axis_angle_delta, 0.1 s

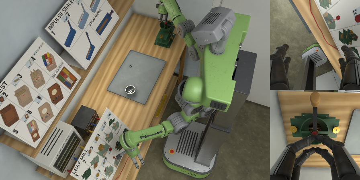R 461 -562 210, 0 0 -100, 0 100 0, 0, tips 19 -6 147, 18 8 147, -18 7 146, -18 -5 146. L 309 452 147, 0 0 -100, 82 -58 0, 126, tips 18 74 147, 18 -74 147, -18 -74 147, -18 74 147. Base. Camera 37 808 1580, 25 -46 -85, -93 -36 -8

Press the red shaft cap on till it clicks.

right position: 0.0 0.1 -0.4; rotation: 0.98 -0.18 -0.03 0.5; thumb: 0.0 0.4 -0.2; index: 0.0 -0.8 -0.3; middle: 0.0 -0.3 -0.2; ring: 0.0 0.3 -0.2
left position: 0.1 -0.1 0.1
base: 0.0 0.0 0.0
